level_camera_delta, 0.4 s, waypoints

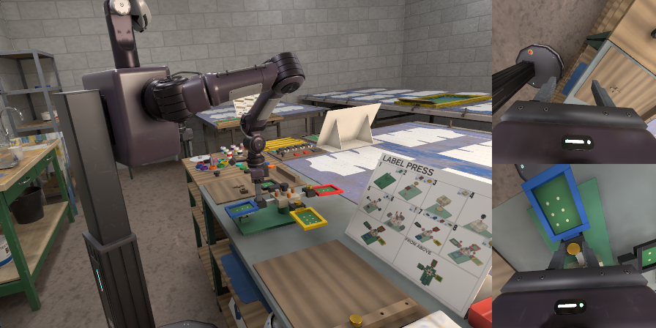R 5 470 1104, 0 100 0, -3 0 100, 33. L -327 363 1397, 0 100 0, 70 0 72, 70. Base. Camera 575, -3 29 96, 100 9 0

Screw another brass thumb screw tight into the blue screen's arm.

R500500500500498500481 L500500500500500500501 B500500500
